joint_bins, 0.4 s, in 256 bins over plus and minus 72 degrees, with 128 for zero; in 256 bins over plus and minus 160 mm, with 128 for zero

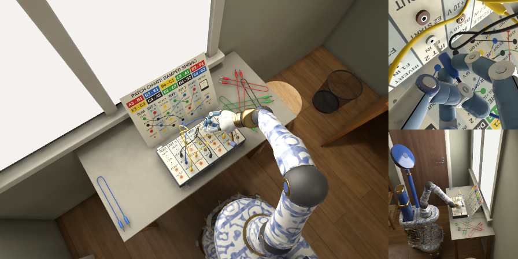R joints 23 16 -7 116 67 57 -119, 539 -57 97, 54 55 -64, 45 45 77, 17, tips 0 28 102, 10 1 144, -10 -5 143. Torso joints 330. Base. Camera 262 207 995, 30 -22 -93, -58 -82 1

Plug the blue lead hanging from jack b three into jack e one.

128 129 128 129 129 127 126 39 128 128 128 128 128 128 128 128 128 128 128 128 128
